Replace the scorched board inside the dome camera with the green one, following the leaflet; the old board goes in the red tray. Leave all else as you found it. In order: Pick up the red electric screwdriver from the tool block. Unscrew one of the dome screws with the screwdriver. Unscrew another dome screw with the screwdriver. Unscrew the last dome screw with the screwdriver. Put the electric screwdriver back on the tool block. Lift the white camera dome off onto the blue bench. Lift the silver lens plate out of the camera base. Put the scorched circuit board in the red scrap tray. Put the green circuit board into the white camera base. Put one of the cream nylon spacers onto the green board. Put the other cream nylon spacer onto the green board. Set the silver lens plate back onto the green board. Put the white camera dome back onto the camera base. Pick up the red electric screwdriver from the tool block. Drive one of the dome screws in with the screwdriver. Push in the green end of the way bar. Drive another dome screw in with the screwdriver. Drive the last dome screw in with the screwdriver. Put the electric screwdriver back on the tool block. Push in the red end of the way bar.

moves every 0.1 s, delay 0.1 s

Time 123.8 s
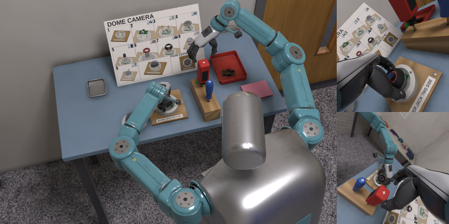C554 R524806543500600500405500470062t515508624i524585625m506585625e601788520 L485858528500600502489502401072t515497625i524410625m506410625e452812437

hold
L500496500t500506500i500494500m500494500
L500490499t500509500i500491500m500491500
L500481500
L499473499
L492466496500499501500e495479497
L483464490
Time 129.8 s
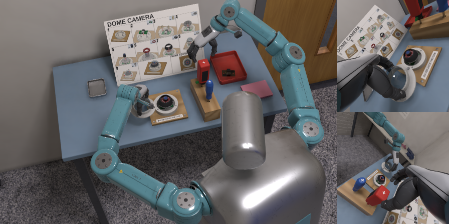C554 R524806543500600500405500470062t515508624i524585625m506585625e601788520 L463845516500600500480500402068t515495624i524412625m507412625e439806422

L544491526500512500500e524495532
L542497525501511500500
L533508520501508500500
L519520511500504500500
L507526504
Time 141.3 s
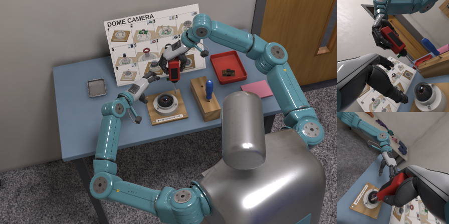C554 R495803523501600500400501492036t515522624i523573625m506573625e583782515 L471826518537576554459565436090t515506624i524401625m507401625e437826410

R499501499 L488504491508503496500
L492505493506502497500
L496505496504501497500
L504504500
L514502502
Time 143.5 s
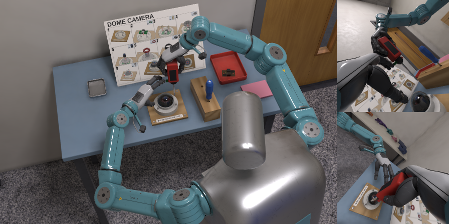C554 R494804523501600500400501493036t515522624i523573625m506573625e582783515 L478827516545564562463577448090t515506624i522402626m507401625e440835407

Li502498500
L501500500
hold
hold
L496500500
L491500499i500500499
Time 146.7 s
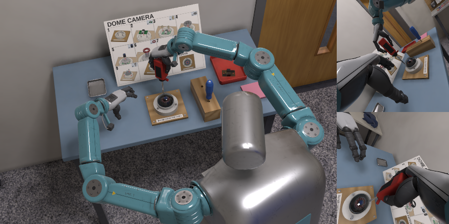C554 R482819539500600498414501551036t515522624i523573625m506573625e572785511 L447833503522593531445538425090t515506624i524401626m507401625e433817405

R500506500
R500506500t501527492m500485494
R500506500
R500507500
R500509500 L500501500
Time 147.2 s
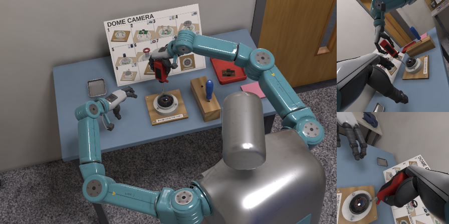C554 R482821539499600499414500551036t514522624i523573625m506573625e572786512 L447833503522593531445538425090t515506624i524401626m507401625e433817405

R500511500
hold
hold
hold
hold
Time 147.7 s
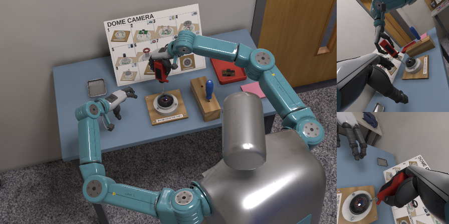C554 R482821539499600499414500551036t513522624i523572625m507573625e573786512 L447833503522593531445538425090t515506624i524401626m507401625e433817405

Rt504528492m499486495
hold
hold
hold
hold
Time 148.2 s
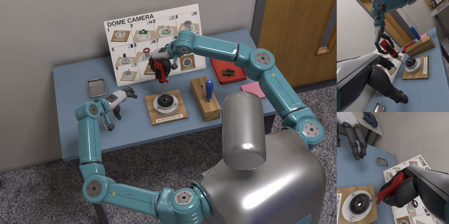C554 R482822539499600499414500551036t514522624i523573625m506573625e572787512 L447833503522593531445538425090t515506624i524401626m507401625e433817405

hold
hold
hold
hold
hold
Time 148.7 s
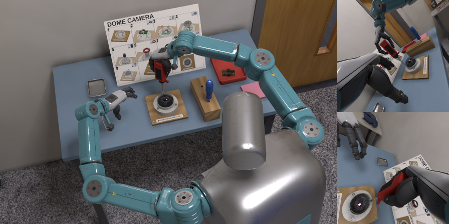C554 R482822539499600499414500551036t514522624i523573625m506573625e572787512 L447833503522593531445538425090t515506624i524401626m507401625e433817405

hold
hold
hold
hold
hold
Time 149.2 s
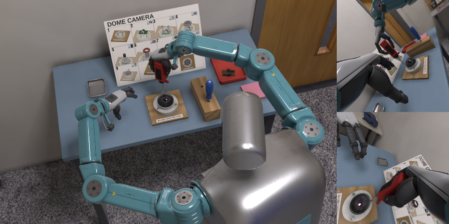C554 R482822539499600499414500551036t514522624i523573625m506573625e573787512 L447833503522593531445538425090t515506624i524401626m507401625e433817405

hold
hold
R500508501
Rt505528492
hold
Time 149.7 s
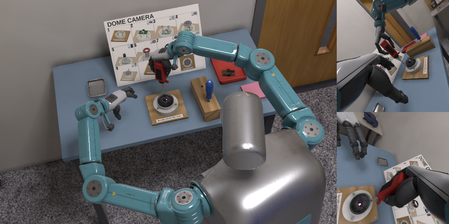C554 R482822539499600499414500551036t513522624i523572625m506573625e573787512 L447833503522593531445538425090t515506624i524401626m507401625e433817405

R500505501
R500504501
R501502501t508527492m499484495
R501501501t511528492
hold
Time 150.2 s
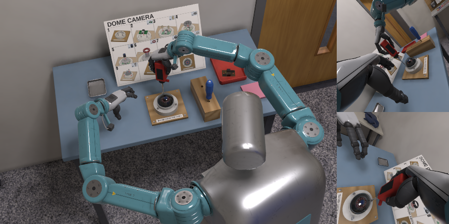C554 R481822539500600498413500550036t508522623i524571625m507575625e572787512 L447833503522593531445538425090t515506624i524401626m507401625e433817405

Rt515528492
Rt517528492
hold
R500501501
Rt516529491
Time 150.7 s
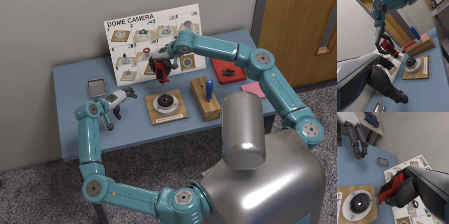C554 R482822540499600498413500550036t511522624i524571625m507574625e573787512 L447833503522593531445538425090t515506624i524401626m507401625e433817405

hold
Rt510529491
hold
Rt505529491m499487495
hold
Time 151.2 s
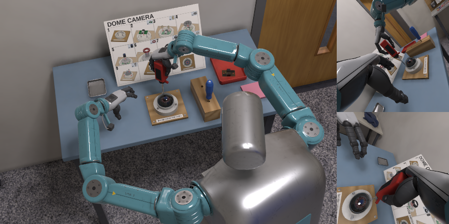C554 R482822540500600498414501551036t519521624i523572625m506572625e572787512 L447833503522593531445538425090t515506624i524401626m507401625e433817405

hold
hold
hold
Rt503529492
hold
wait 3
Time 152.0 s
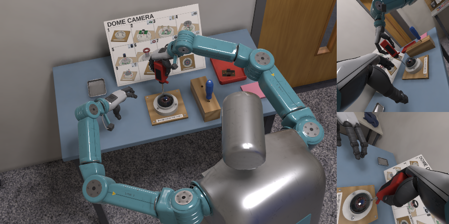C554 R482822539500600498414501551036t517521624i523572625m506572625e572787512 L447833503522593531445538425090t515506624i524401626m507401625e433817405

hold
R500500501
hold
R500499501t503529491m500487496
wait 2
R500497500
R500496500
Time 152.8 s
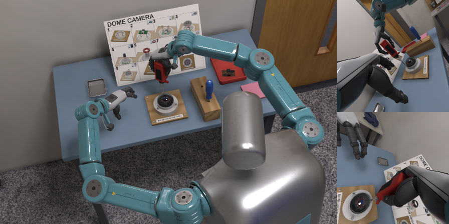C554 R482822539500600498414501551036t516521624i523572625m506573625e572787512 L447833503522593531445538425090t515506624i524401626m507401625e433817405

R500495500
R500493500
R500492500
R500491499
R500489499
R500487499
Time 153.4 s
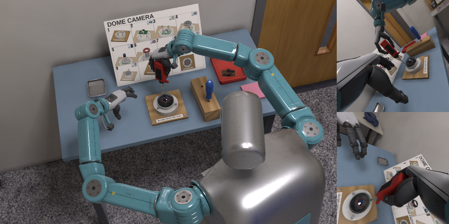C554 R482822540500600498414501551036t516521624i523573625m506573625e572786512 L447833504522593531445538425090t515506624i524401626m507401625e433817405

R501487499t501528491
R500491500
R499482499
R499471493
R497465483
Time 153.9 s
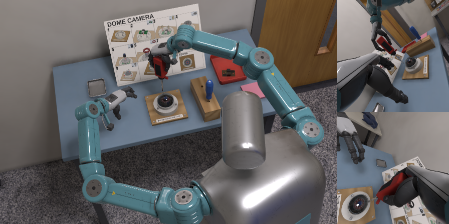C554 R481815540500600498414501551036t516522624i523573625m506573625e571783510 L447833504522593531445538425090t515506624i524401626m507401625e433817405

R494469475e494479488 Le500500499
R491485466500501500500
R490503462
R492519469
R495526481500500500500
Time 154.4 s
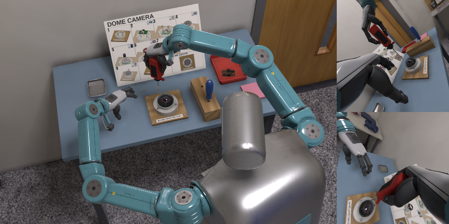C554 R478804525500600498415501552036t516522624i523573625m506573625e568776506 L447833503522593531445538425090t515506624i524401626m507401625e433817405

R498526492
R500522497
R500514499
R500508499
hold
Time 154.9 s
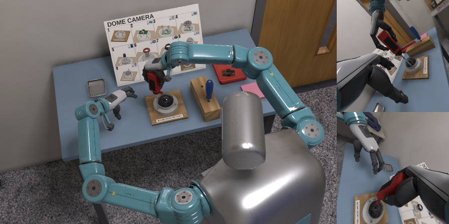C554 R476816520500600499415500552036t516522624i523573625m506573625e569781509 L447833503522593531445538425090t515506624i524401626m507401625e433817405

R501500500
hold
hold
hold
R500502500
R500505500
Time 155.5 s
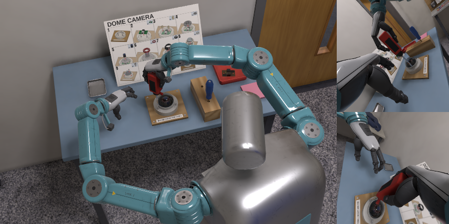C554 R476817520500600498415501552036t516522624i523573625m506573625e570781509 L447833503522593531445538425090t515506624i524401626m507401625e433817405

R500507500e502501501
R500506500e502501501
R500505500e501502501
R500506500e500503501
R500506500e500503501
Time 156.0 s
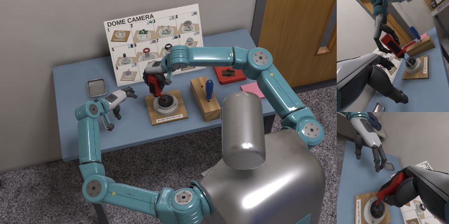C554 R476821520500600498415500552036t516522624i523573625m506573625e570783510 L447833503522593531445538425090t515506624i524401626m507401625e433817405

R501507500e501501501
R501509501
R500510501
R500511500
hold
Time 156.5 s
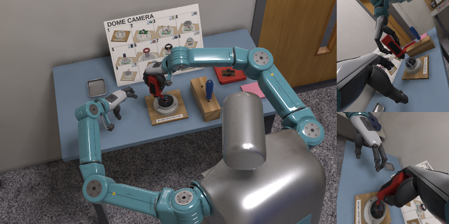C554 R476822520499600499415499552036t515522624i523573625m506572625e570783510 L447833503522593531445538425090t515506624i524401626m507401625e433817405

hold
R501510501
hold
hold
hold
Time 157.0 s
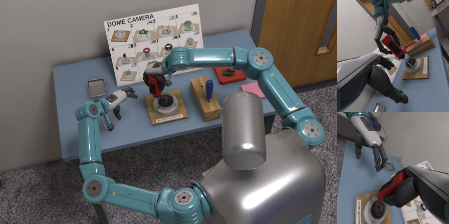C554 R476822520499600499415499552036t515522624i523572625m506573625e570783510 L447833503522593531445538425090t515506624i524401626m507401625e433817405

hold
hold
hold
hold
hold
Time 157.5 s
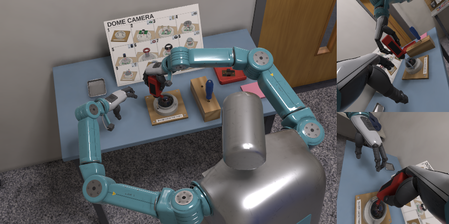C554 R476822520499600499414499552036t515522624i523572625m506573625e570783510 L447833503522593531445538425090t515506624i524401626m507401625e433817405

hold
hold
hold
hold
hold
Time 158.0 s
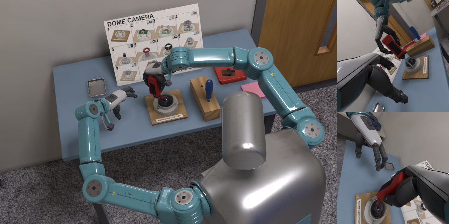C554 R476822520499600499414500552036t515522624i523572625m506573625e570783510 L447833503522593531445538425090t515506624i524401626m507401625e433817405

hold
hold
hold
hold
Rt507528492
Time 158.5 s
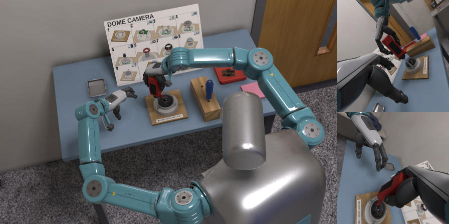C554 R476822520499600499414500552036t512522624i524572625m507574625e570783510 L447833503522593531445538425090t515506624i524401626m507401625e433817405

hold
Rt512528492
R501505502
R501504503t516528492m498483495
R501502503t519528492
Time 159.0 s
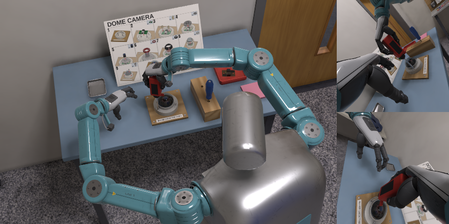C554 R476822519499600499413499550035t505523623i524570625m508575625e570783510 L447833503522593531445538425090t515506624i524401626m507401625e433817405

R501501503
Rt520528492
R501501502t521529491
hold
Rt522529491
R501501501500502499500
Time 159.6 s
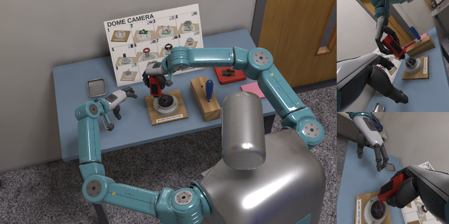C554 R476822520499600499413500550036t507522623i524570625m508575625e571783510 L447833503522593531445538425090t515506624i524401626m507401625e433817405

R501501501500497499500
R501500501500492499500
R500500500500489500500
R500499500500488500500
R500499499500488500500
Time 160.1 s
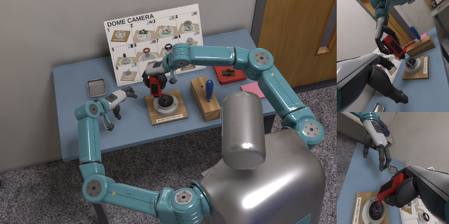C554 R476822520499600499407500536036t513522624i524571625m508574625e571785511 L447833503522593531445538425090t515506624i524401626m507401625e433817405

R499499499500489500500t516530490i497486496
R499497499500494500500
R499496499
R500495499t511530490m498486495
R500493499
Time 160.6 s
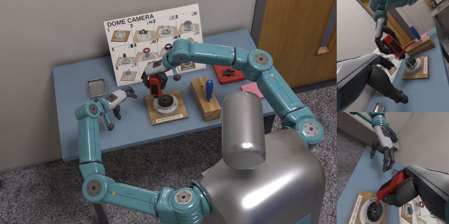C554 R476822520500600499402500522036t518521624i523572625m507572625e571787511 L447833503522593531445538425090t515506624i524401626m507401625e433817405

R500492499
R500491499
R500489499t510530490m499487495
R500487499t500529491i499487497m500487495
R500483499
R502479498
R510484492500505498500
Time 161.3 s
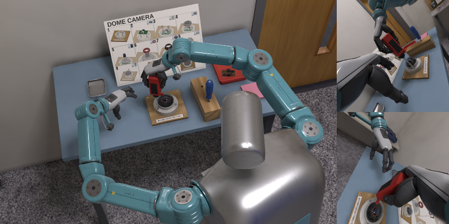C554 R476818520499600499403499523036t517521624i523572625m506572625e571786511 L447833504522593531445538425090t515506624i524401626m507401625e433817405

R518484489499509499500e518483504
R531486492499511499500
R540491499500511499500
R535500512500511499500
R525507522499511499500
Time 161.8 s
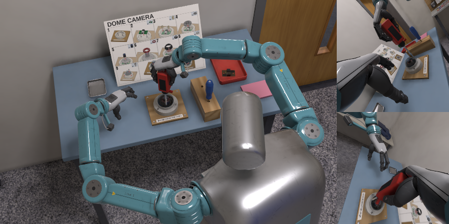C554 R488811517500600499407500537036t517521624i523572625m506572625e582779514 L447833503522592531445538425090t515506624i524401626m507401625e433817405

R514513522499510499500
R507514515500510500500
R503511507
R501507502500502500500
R500504500
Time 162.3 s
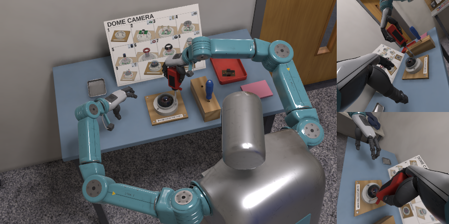C554 R496816525499600498414500552036t517521624i523572625m506572625e589781517 L447833503522593531445538425090t515506624i524401626m507401625e433817405

R500502500
hold
hold
hold
R501502500
R501505500e503498500
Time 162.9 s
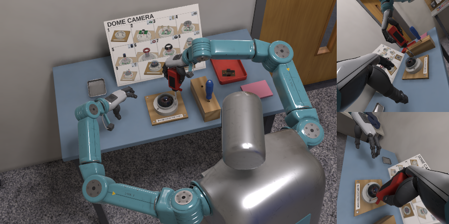C554 R496818525500600498415501552036t517521624i523572625m506572625e589782517 L447833503522593531445538425090t515506624i524401626m507401625e433817405

R501506500e500499500
R500504500
R500506500
R500507500
R500506500
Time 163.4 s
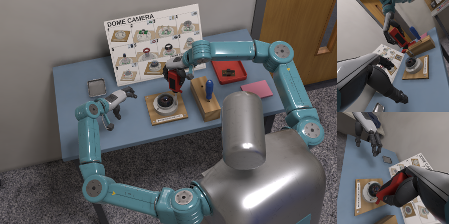C554 R496821525500600498415501552036t517521624i523572625m506572625e589783517 L447833503522593531445538425090t515506624i524401626m507401625e433817405

R501508500
R501510500
R501511500
hold
R501511501
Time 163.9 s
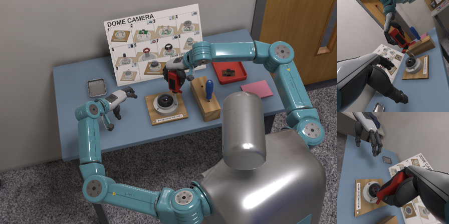C554 R496821525498600499414499552036t517522624i523573625m506573625e590783517 L447833503522593531445538425090t515506624i524401626m507401625e433817405

hold
hold
hold
hold
hold
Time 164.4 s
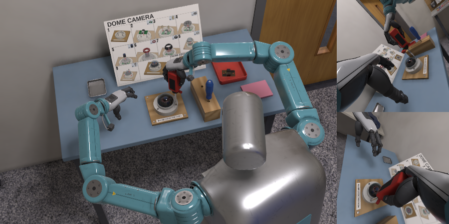C554 R496822525498600499414499552036t517522624i523573625m506573625e590783517 L447833503522593531445538425090t515506624i524401626m507401625e433817405

hold
Rt503528492i499486497
hold
hold
hold
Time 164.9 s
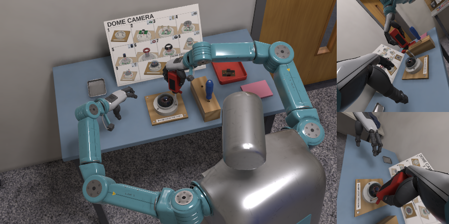C554 R496822525499600499414499552036t517522624i523573625m506573625e590783517 L447833503522593531445538425090t515506624i524401626m507401625e433817405

hold
hold
hold
hold
hold
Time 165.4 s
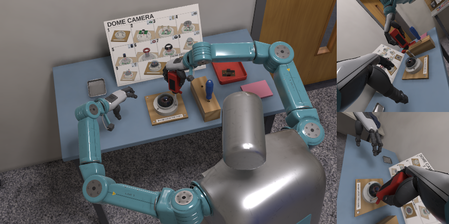C554 R496822525499600498414500552036t517522624i524573625m506573625e590783517 L447833503522593531445538425090t515506624i524401626m507401625e433817405

hold
hold
hold
hold
hold
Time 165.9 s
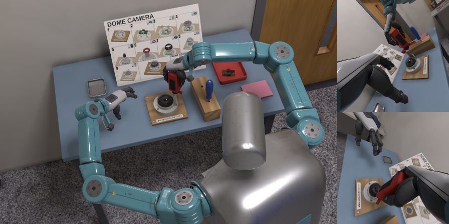C554 R496822525499600498414500552036t516522624i524572625m506573625e590784517 L447833503522593531445538425090t515506624i524401626m507401625e433817405

hold
Rt506528492
R501506501t509528491m499485496
R501504502
R501503502t514529491
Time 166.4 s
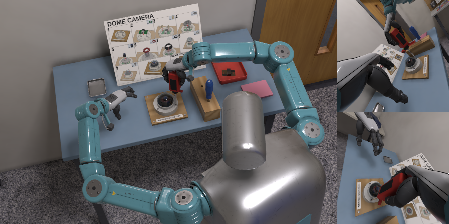C554 R496822525499600498414500551036t510522624i524571625m508575625e590784518 L447833503522592531445538425090t515506624i524401626m507401625e433817405

R501501502
Rt518529491i497489497m497483495
hold
Rt520530491
hold
R501501502500502499500
